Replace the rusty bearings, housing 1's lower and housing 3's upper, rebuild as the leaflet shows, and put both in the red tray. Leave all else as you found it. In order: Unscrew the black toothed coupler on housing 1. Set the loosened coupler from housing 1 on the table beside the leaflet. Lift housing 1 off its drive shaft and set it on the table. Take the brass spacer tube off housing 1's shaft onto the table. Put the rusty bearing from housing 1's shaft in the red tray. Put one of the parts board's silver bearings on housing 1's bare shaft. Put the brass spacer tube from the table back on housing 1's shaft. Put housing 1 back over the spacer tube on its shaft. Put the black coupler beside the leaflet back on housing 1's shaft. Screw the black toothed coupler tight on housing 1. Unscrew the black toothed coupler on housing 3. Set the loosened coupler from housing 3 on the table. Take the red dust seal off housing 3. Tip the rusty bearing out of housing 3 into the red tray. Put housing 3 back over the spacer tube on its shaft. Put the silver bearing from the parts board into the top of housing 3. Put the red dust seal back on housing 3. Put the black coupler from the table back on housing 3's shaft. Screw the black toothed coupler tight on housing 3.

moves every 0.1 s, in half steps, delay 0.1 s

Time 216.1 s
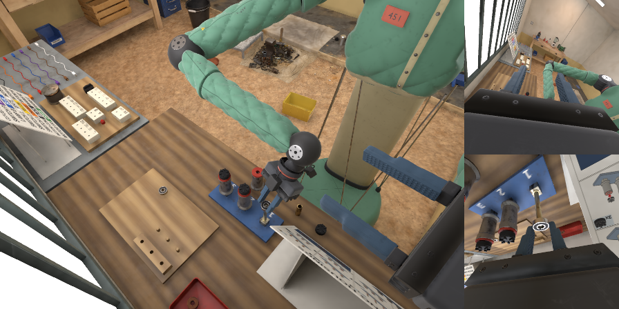C552 R516686346458587474553500415030e461626458 L527560291436510576572474564060e622647310

R503546503e507518496
R501562502
R503572500
R504562502
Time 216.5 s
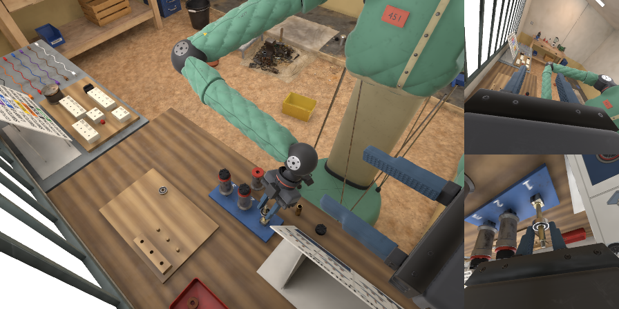C552 R516699346458587474553500415030e463631459 L527560291436510576572474564060e622647310

R501540502
R501524502
R501512502
R501504502
